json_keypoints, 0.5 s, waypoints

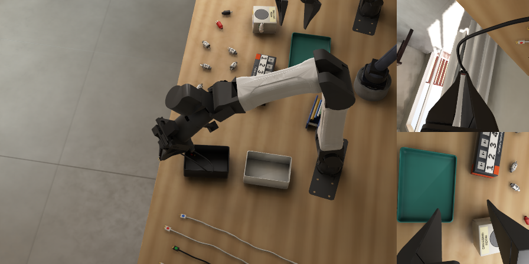R 265 -78 101, 8 47 -88, 88 39 29, 75. L 463 486 135, 57 47 -68, -69 72 -8, 9. Camera 144 1262 1556, 15 -52 -84, -95 -31 2
{"right": {"points": [254.9, -134.1, 206.2, 223.0, -96.0, 87.1, 306.2, -59.3, 114.5]}, "left": {"points": [395.4, 429.4, 216.6, 453.2, 496.0, 134.1, 473.1, 475.5, 136.4]}}

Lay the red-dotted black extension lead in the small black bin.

{"right": {"points": [255.0, -134.2, 206.3, 223.1, -96.0, 87.2, 306.3, -59.3, 114.5]}, "left": {"points": [404.7, 398.6, 177.5, 439.0, 471.0, 87.3, 460.2, 459.2, 89.2]}}
